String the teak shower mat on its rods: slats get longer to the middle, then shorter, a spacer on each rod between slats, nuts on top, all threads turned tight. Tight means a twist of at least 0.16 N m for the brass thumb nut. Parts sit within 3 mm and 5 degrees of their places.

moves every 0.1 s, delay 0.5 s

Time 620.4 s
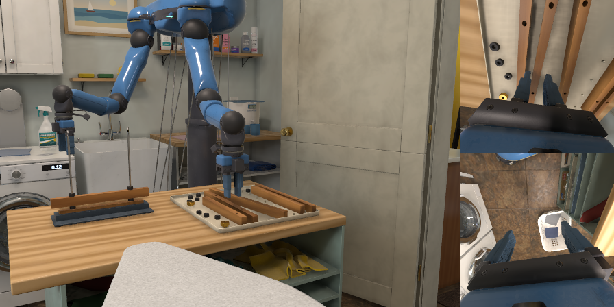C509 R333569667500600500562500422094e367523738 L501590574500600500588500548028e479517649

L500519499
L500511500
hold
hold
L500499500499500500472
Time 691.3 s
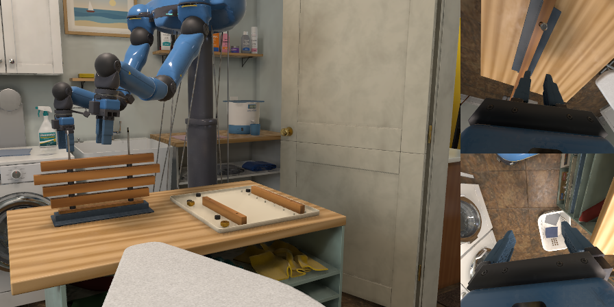C509 R333567667500600500562500422094e367520738 L405546564491599491569500427028e437505641

L540519507493483503500
L539522510493483503500
L536523513492484503500
L533525516492484502500
L530525519492484501500
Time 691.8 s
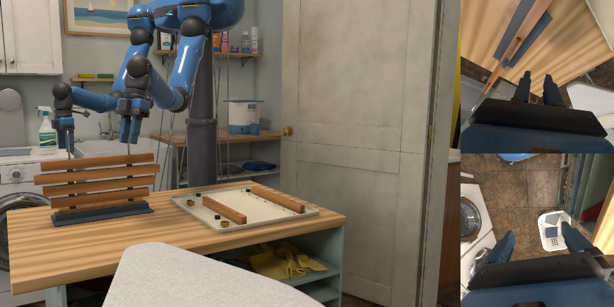C509 R333567667500600500562500422094e367520738 L424547564486596475588500452028e448516650

L527525522491484501500
L525526524491484500500
L522526527492484500500
L520526528492484500500
L518527530491484499500
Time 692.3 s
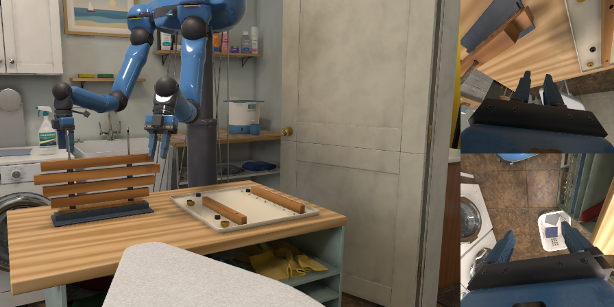C509 R333567667500600500562500422094e367520738 L444559571492591458598500482028e457528669

L517528530491484498500
L517528529492485498500
L516527526493486498500
L511523519495490498500
L506518511498495499500
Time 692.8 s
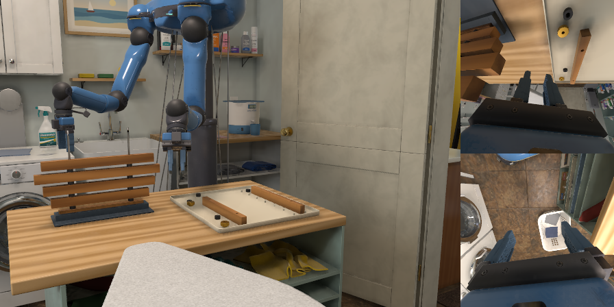C509 R333567667500600500562500422094e367520738 L457574585507583444599500513028e461535694

L503513504499498500500
L501507501
L500503500
hold
hold
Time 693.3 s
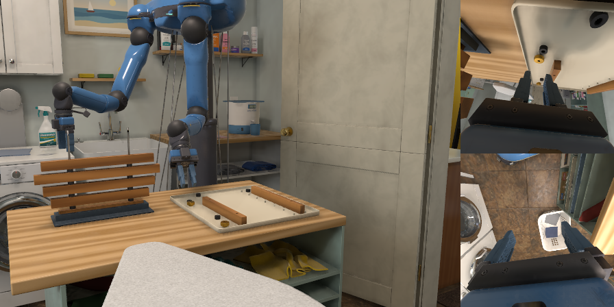C509 R333567667500600500562500422094e367520738 L464588598524574438593500536028e463535713

L500510500
L500520500
L500522500
L500519500
L500511500
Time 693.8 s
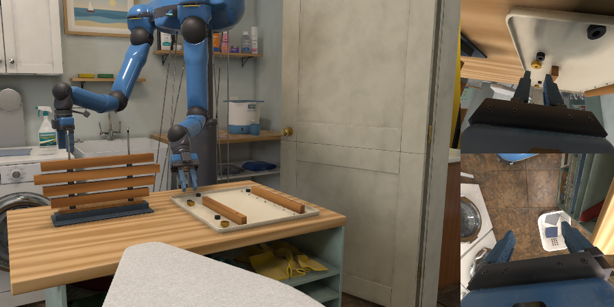C509 R333567667500600500562500422094e367520738 L465591599524574437593500537028e463535714

L500503501
hold
L500500500500500500472
L500500500
hold
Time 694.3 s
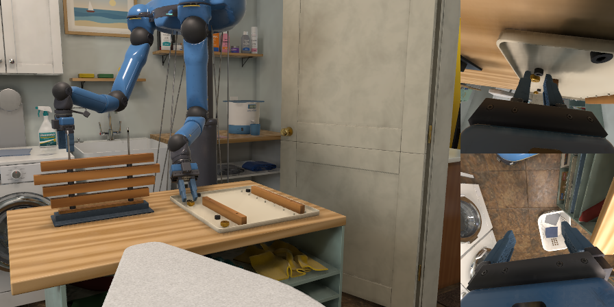C509 R333567667500600500562500422094e367520738 L465600599524574438593500537028e463536712

hold
hold
hold
hold
hold
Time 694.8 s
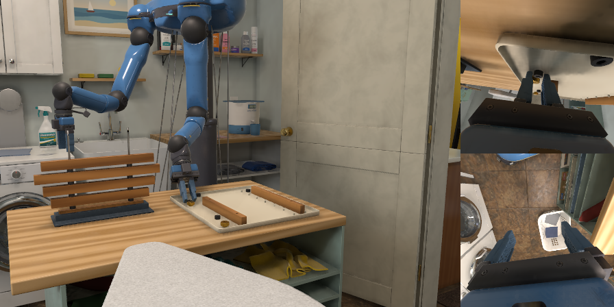C509 R333567667500600500562500422094e367520738 L465601599524574437593500537016e463536712

L500487500
L499474500
L495469501
L488468502
L477467502
L467467503
L460468503
L457471503
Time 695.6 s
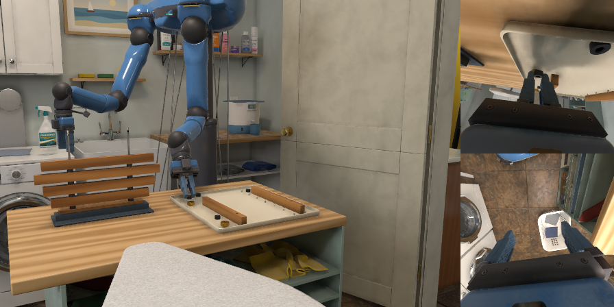C509 R333567667500600500562500422094e367520738 L465595599524574437593500536016e463535713

L456473501
L455473496
L456474491
L457475486501500500500
L457475482
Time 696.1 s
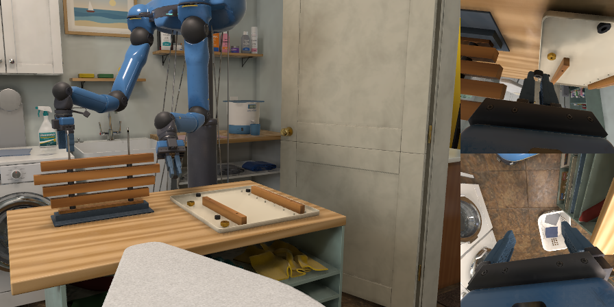C509 R333567667500600500562500422094e367520738 L450577600524574437593500537016e464535712

L458476478
L460476475
L462476473
L463476472500501501500
L464476471
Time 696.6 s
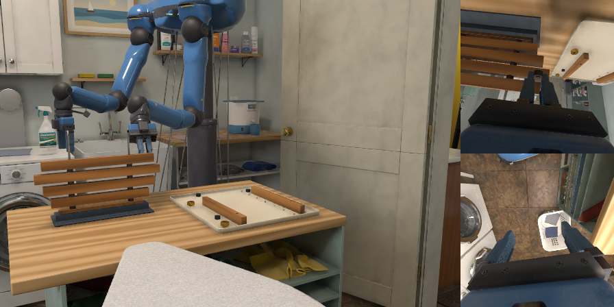C509 R333567667500600500562500422094e367520738 L426563597525574438593500537016e457535698

L465475470500501500500
L467474469500502500500
L470472468
L472472468499502500500
L475474470
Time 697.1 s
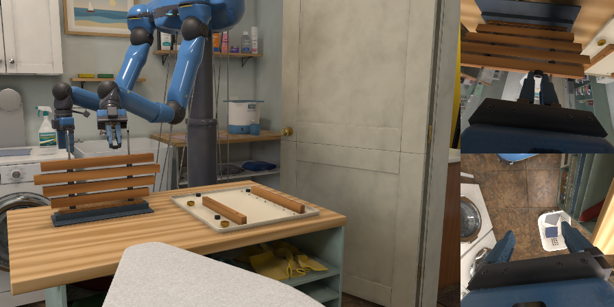C509 R333567667500600500562500422094e367520738 L405549583524574438593500537016e439529678

L479478473500502501500
L486487481
L492496489
L496502495
L499503499
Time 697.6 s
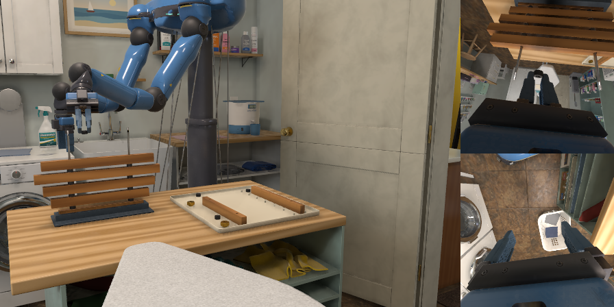C509 R333567667500600500562500422094e367520738 L387535566523574437594499534016e423514660

L500503501
hold
hold
hold
L501503500
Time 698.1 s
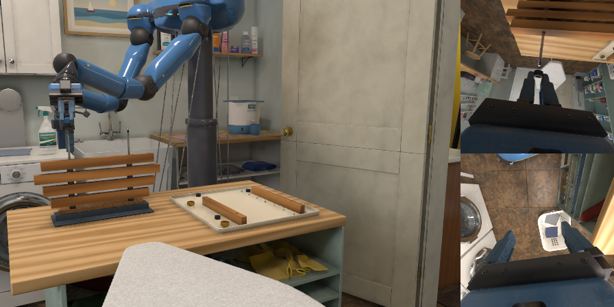C509 R333567667500600500562500422094e367520738 L380530556522575437594500533016e417504652

L501506500
L501508500
L500509500
L500516500
L500524500
L500534500
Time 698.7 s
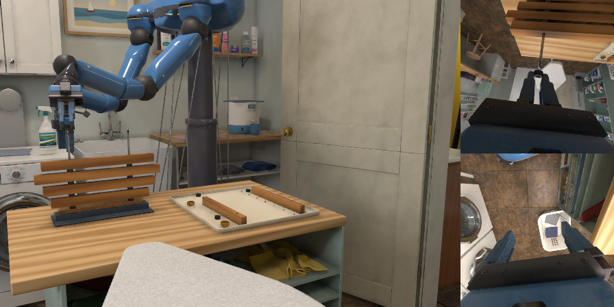C509 R333567667500600500562500422094e367520738 L380531556522574437595500533016e417505653

L500538501
L500533501
L500524500500501500512
L500512500
hold
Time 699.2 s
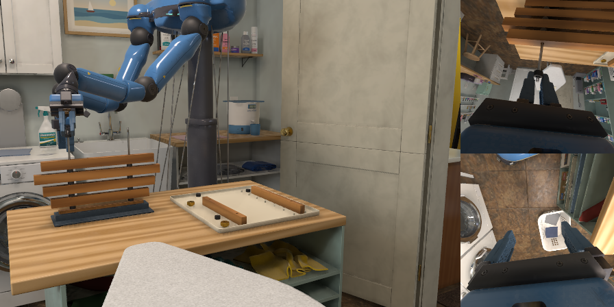C509 R333567667500600500562500422094e367520738 L380539556522574437594500533016e418506654

hold
hold
hold
hold
hold
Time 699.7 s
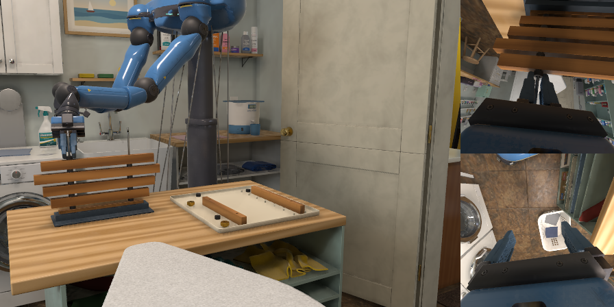C509 R333567667500600500562500422094e367520738 L380555556522574437595500532016e419507654

L497497512
L494494523
L496493526
L502494526499499500495
L514497529500498500500
L525498533501498500500
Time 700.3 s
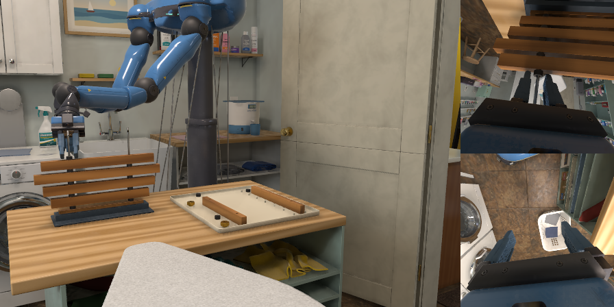C509 R333567667500600500562500422094e367520738 L380554557522574437595500532028e419507654

L534499535501497500500
L539500536500497500500
L541501535500497500500
L542501533501497499500
L543502531501497499500
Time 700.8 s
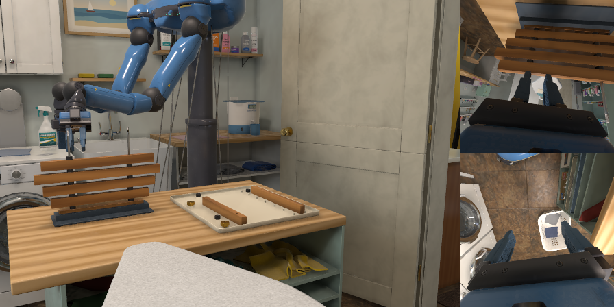C509 R333567667500600500562500422094e367520738 L382552572522575437594500533028e423516664

L545503529500496500500
L547505524500496500500
L549507519501496499500
L551509513501496499500
L551511506500497500500
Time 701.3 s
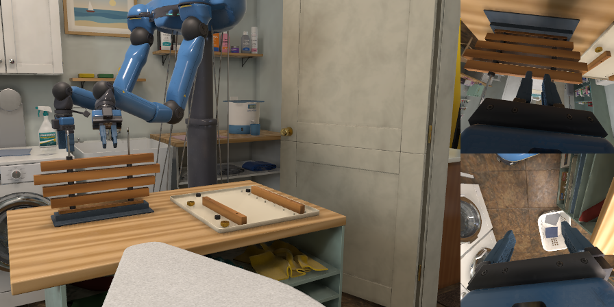C509 R333567667500600500562500422094e367520738 L403552591525575439593500538023e439530681

L550513497500497500500
L548514489500496500500
L545516482500497499500
L543518476500497499500
L541518471499497500500
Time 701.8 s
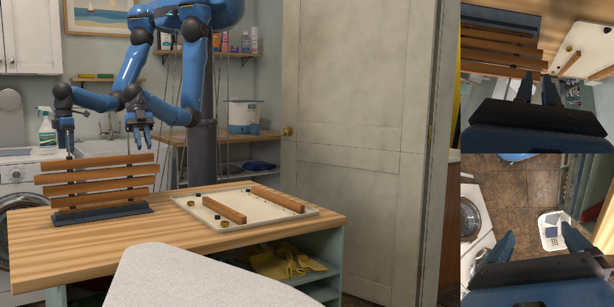C509 R333567667500600500562500422094e367520738 L429555602528576441590500544023e456535697

L539517469499497500500
L538518468500497499500
L537518467499497499500
L535519466499497500500
L534519465499497500500
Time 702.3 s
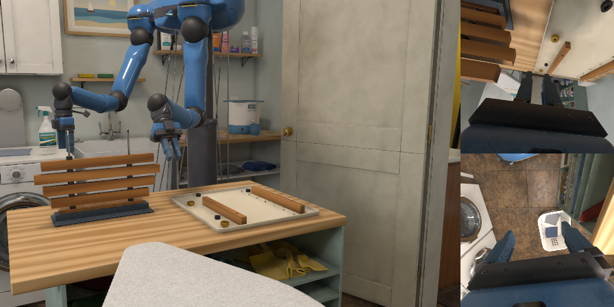C509 R333567667500600500562500422094e367520738 L455564593532576443587500549023e461536702

L532519463499497499500
L529520462499496499500
L526520464499496500500
L522520468500497500500
L514518478500498500500
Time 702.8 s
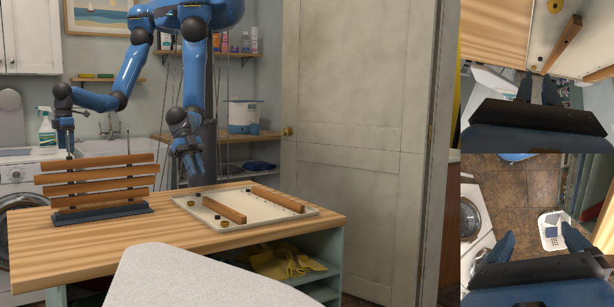C509 R333567667500600500562500422094e367520738 L476575576535575444584500554023e460535690

L507515488
L503510495
L500506499
hold
hold
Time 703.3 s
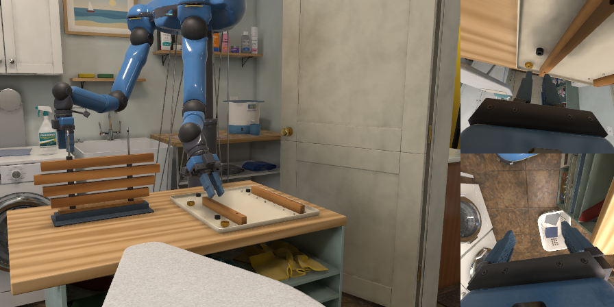C509 R333567667500600500562500422094e367520738 L490586557539575446581500559023e463528669

hold
hold
hold
L500510500
L500521500
L500523500
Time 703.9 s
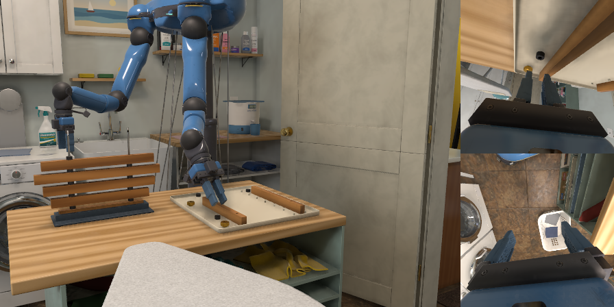C509 R333567667500600500562500422094e367520738 L491591555539574446581500559023e464526664

L499520500
L499511500
hold
hold
L500499501500500500477
hold
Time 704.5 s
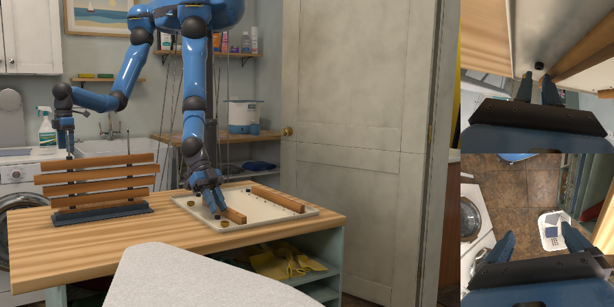C509 R333567667500600500562500422094e367520738 L491598555540574446580500559023e464525661

hold
hold
hold
L500500500
hold
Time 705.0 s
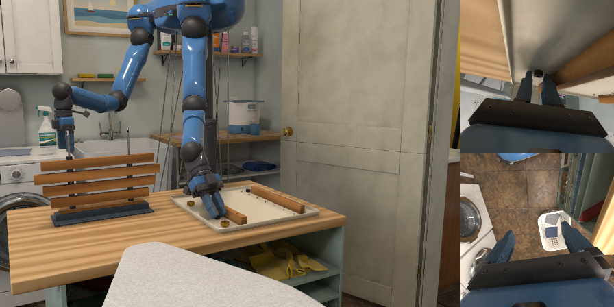C509 R333567667500600500562500422094e367520738 L491601555539574446581500559023e464524660

hold
L501486500
L500472500
L496461502
L491455503
L482454505
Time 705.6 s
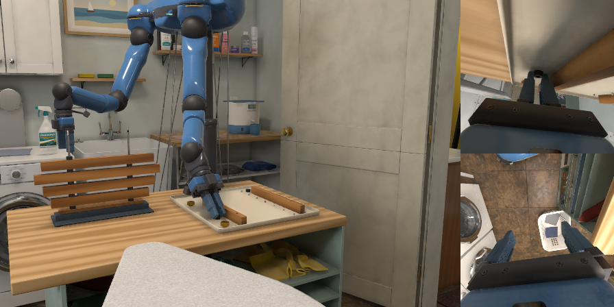C509 R333567667500600500562500422094e367520738 L491601555539574446581500559016e464524660

L474457508
L468461509500501500500
L465465510500502500500
L463467511500502499500
L461467512500503499500
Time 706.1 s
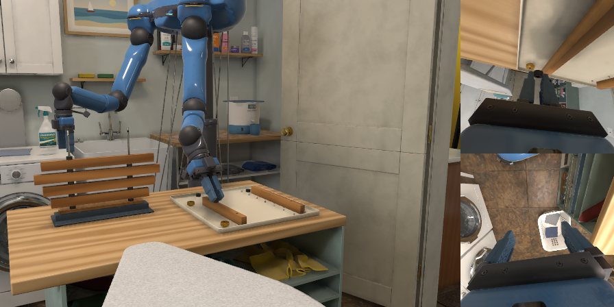C509 R333567667500600500562500422094e367520738 L489585556539574446581501559016e463527666

L460468513500503500500
L460470513500503500500
L460471513500503500500
L459471513500503500500
L458471513500502500500
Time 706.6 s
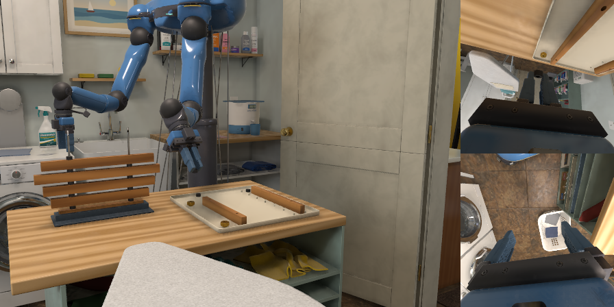C509 R333567667500600500562500422094e367520738 L472564561538574445582500557016e458530673

L457472514500502500500
L458472514501502500500
L458473513
L461476512500501500500
L466481511500501500500
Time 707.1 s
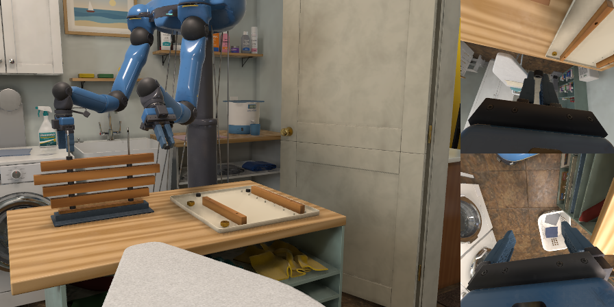C509 R333567667500600500562500422094e367520738 L450547568535574442586500552016e452530674

L476489508
L486496505
L494501502
L499504500
L500504500500501500500
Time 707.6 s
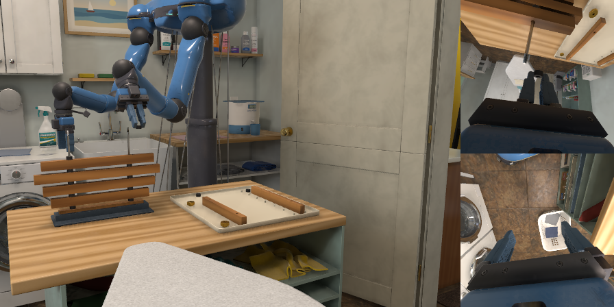C509 R333567667500600500562500422094e367520738 L427532576533574441587500549016e442527671

L500501500
hold
hold
L501502500
L501506500
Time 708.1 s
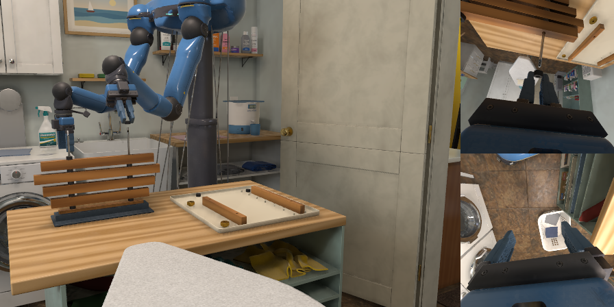C509 R333567667500600500562500422094e367520738 L419530578533574442587500549016e439526671

L500508500
L500510501
L500517501
L500525500
L500533500
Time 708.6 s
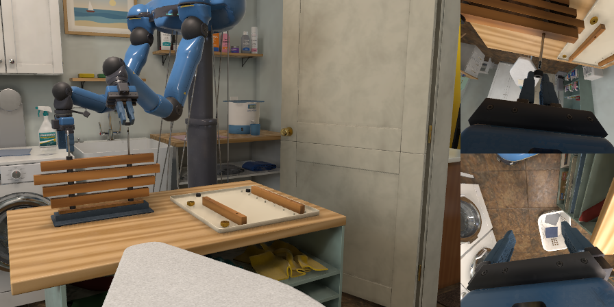C509 R333567667500600500562500422094e367520738 L420532578532574441588500548016e439526671

L501538500
L501533500
L500523500500500501512
L500512501
L500503501500500500500
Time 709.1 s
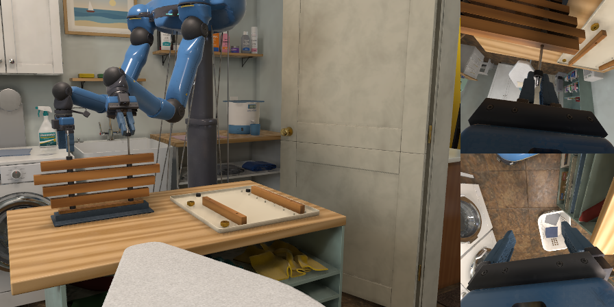C509 R333567667500600500562500422094e367520738 L419541578533574441588500548016e441528674

hold
hold
hold
hold
hold
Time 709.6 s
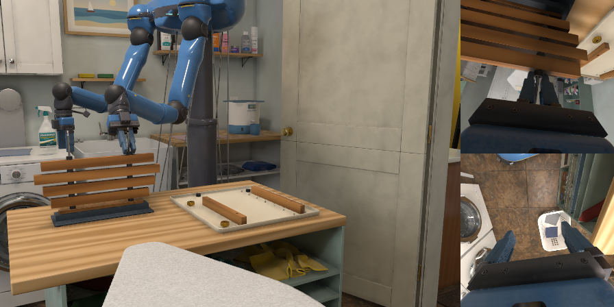C509 R333567667500600500562500422094e367520738 L420555578532574441588500548018e444530677

L494496511
L489493521
L492494524
L499496522501500500504
L511498521502500501500
L523500520503500502500
L536502518504500502500
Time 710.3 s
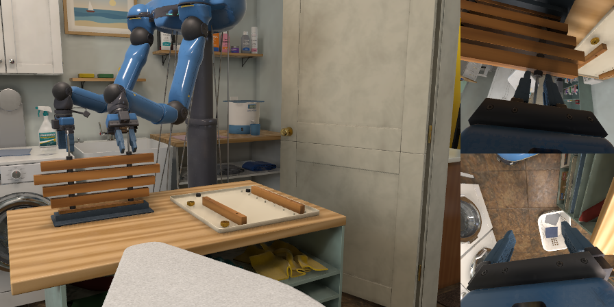C509 R333567667500600500562500422094e367520738 L418553581532574441588500548028e443530678

L546505517505500503500
L550506515505499503500
L551506513505499502500
L550508511506500502500
L550510508507500503500
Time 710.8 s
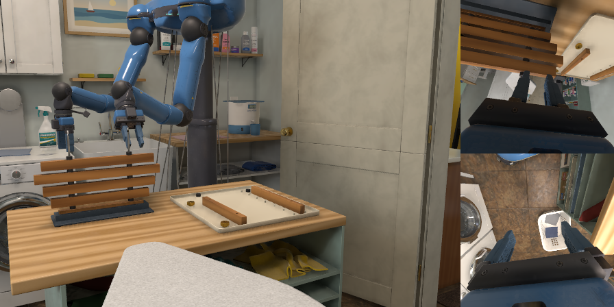C509 R333567667500600500562500422094e367520738 L423552593531577444588500548032e448533686

L551511505507500504500
L551513504507500504500
L550514501507500503500
L549516499508499504500
L548517496509499504500
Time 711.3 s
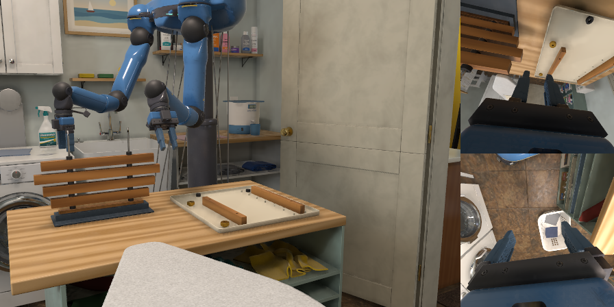C509 R333567667500600500562500422094e367520738 L451556600526584452588500548032e459535698

L548518494509500504500
L548517494509500504500
L548517495509500504500
L549517495509500504500
L549516496508500504500
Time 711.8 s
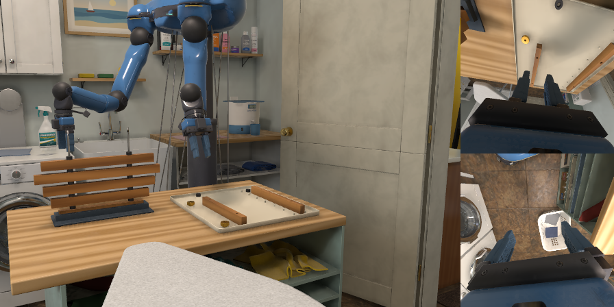C509 R333567667500600500562500422094e367520738 L478564601518592465588501548032e462536698

L549515497507500504500
L549514498507500504500
L549514498507500503500
L548514498507500503500
L545515498507500503500
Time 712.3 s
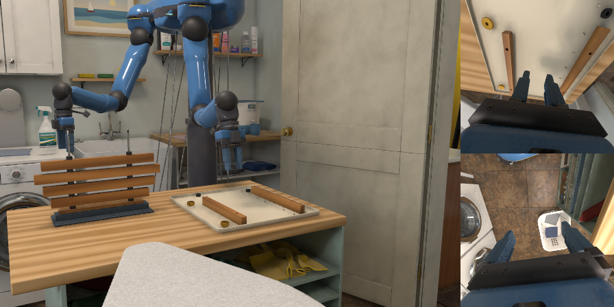C509 R333567667500600500562500422094e367520738 L505574598510598481588500548032e469533684

L539515499505500502500
L526514500503500501500
L514512500502500500500
L505508500
L501505500
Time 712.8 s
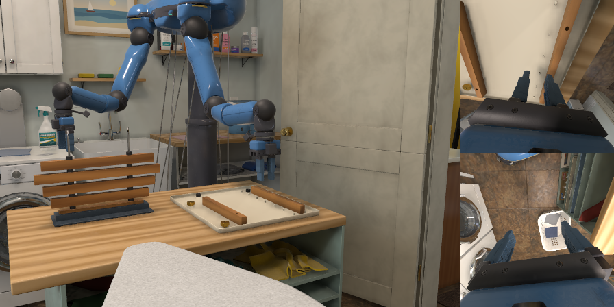C509 R333567667500600500562500422094e367520738 L532583597502600495588501548032e485525668

L500503499
L500501499
hold
hold
hold
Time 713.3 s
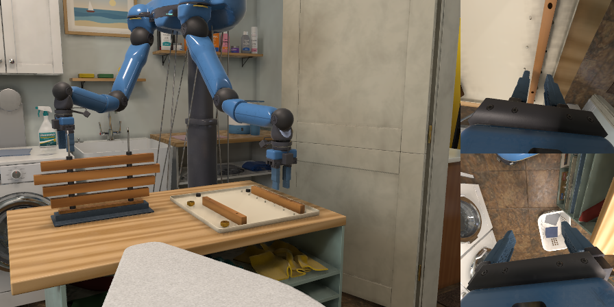C509 R333567667500600500562500422094e367520738 L542589597500600500588500548032e495517660

L499510501
L499521501
L500523500
L500519499
L500511500
hold
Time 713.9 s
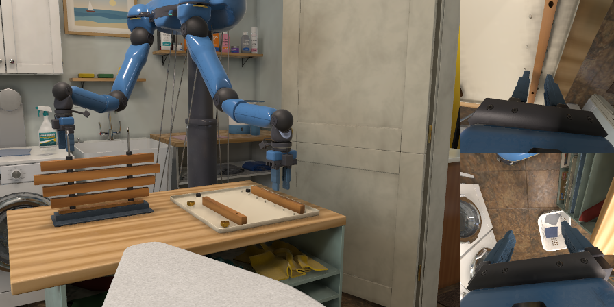C509 R333567667500600500562500422094e367520738 L542590597500600500588500548032e495516660

hold
L500499500500500500468
hold
hold
hold
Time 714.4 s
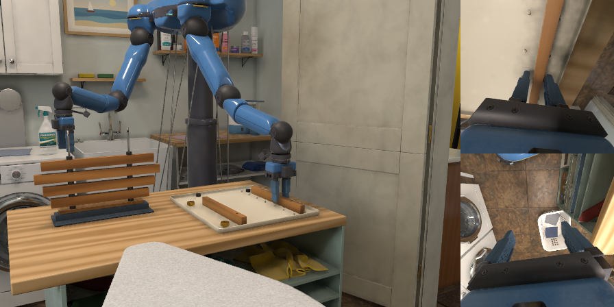C509 R333567667500600500562500422094e367520738 L542600597500600500588500548032e497514657

hold
hold
hold
hold
hold
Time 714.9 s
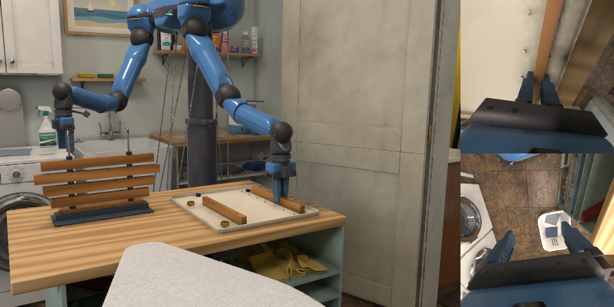C509 R333567667500600500562500422094e367520738 L542600597500600500588500548018e497514657

hold
hold
L501501500
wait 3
L500487500
L499474500
L495469498500501500500
L488470497500503500500
L476469493500507500500
